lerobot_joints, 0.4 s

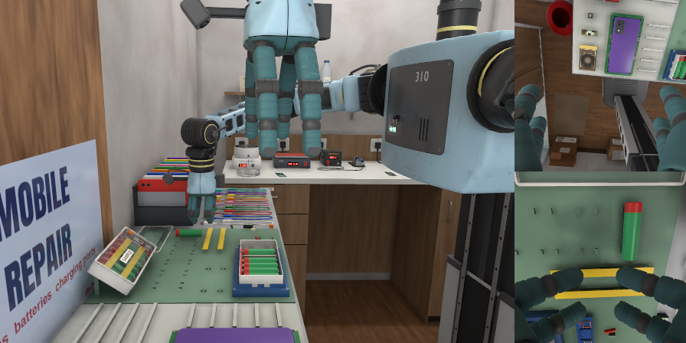R joints 82 50 -96 96 -98 80 -38, 490 -243 49, -1 -5 -100, -9 -99 5, 25, tips 18 -21 109, 19 20 109, -19 20 109, -19 -21 108. L joints 120 62 -93 112 -68 106 -37, 402 250 314, 0 0 -100, 0 -100 0, 112, tips 19 66 131, 19 -66 131, -19 -66 131, -19 66 131. Torso joints 781. Base. Camera 467 617 351, -12 -97 -20, -99 12 1
{"right_j1.pos": 81.7, "right_j2.pos": 50.1, "right_j3.pos": -96.2, "right_j4.pos": 95.5, "right_j5.pos": -98.1, "right_j6.pos": 80.4, "right_j7.pos": -38.0, "right_grip.pos": 23, "right_thumb_x.pos": 18.4, "right_thumb_y.pos": -21.1, "right_thumb_z.pos": 108.9, "right_index_x.pos": 18.6, "right_index_y.pos": 20.5, "right_index_z.pos": 108.6, "right_middle_x.pos": -18.6, "right_middle_y.pos": 20.3, "right_middle_z.pos": 108.8, "right_ring_x.pos": -18.6, "right_ring_y.pos": -20.6, "right_ring_z.pos": 108.4, "left_j1.pos": 119.5, "left_j2.pos": 62.1, "left_j3.pos": -92.7, "left_j4.pos": 112.3, "left_j5.pos": -67.9, "left_j6.pos": 106.0, "left_j7.pos": -37.0, "left_grip.pos": 100, "left_thumb_x.pos": 18.6, "left_thumb_y.pos": 66.1, "left_thumb_z.pos": 131.0, "left_index_x.pos": 18.6, "left_index_y.pos": -66.1, "left_index_z.pos": 131.0, "left_middle_x.pos": -18.6, "left_middle_y.pos": -66.1, "left_middle_z.pos": 131.0, "left_ring_x.pos": -18.6, "left_ring_y.pos": 66.1, "left_ring_z.pos": 131.0, "t1.pos": 781.2, "forward.pos": 0.0, "left.pos": 0.0, "turn_left.pos": 0.0}

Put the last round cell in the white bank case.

{"right_j1.pos": 80.1, "right_j2.pos": 49.9, "right_j3.pos": -95.0, "right_j4.pos": 84.8, "right_j5.pos": -95.6, "right_j6.pos": 77.3, "right_j7.pos": -48.9, "right_grip.pos": 24, "right_thumb_x.pos": 18.4, "right_thumb_y.pos": -21.5, "right_thumb_z.pos": 109.1, "right_index_x.pos": 18.6, "right_index_y.pos": 21.3, "right_index_z.pos": 109.1, "right_middle_x.pos": -18.6, "right_middle_y.pos": 21.1, "right_middle_z.pos": 109.4, "right_ring_x.pos": -18.6, "right_ring_y.pos": -21.4, "right_ring_z.pos": 108.9, "left_j1.pos": 119.5, "left_j2.pos": 62.1, "left_j3.pos": -92.7, "left_j4.pos": 112.4, "left_j5.pos": -67.9, "left_j6.pos": 106.0, "left_j7.pos": -37.0, "left_grip.pos": 100, "left_thumb_x.pos": 18.6, "left_thumb_y.pos": 66.1, "left_thumb_z.pos": 131.0, "left_index_x.pos": 18.6, "left_index_y.pos": -66.1, "left_index_z.pos": 131.0, "left_middle_x.pos": -18.6, "left_middle_y.pos": -66.1, "left_middle_z.pos": 131.0, "left_ring_x.pos": -18.6, "left_ring_y.pos": 66.1, "left_ring_z.pos": 131.0, "t1.pos": 781.1, "forward.pos": 0.0, "left.pos": 0.0, "turn_left.pos": 0.0}
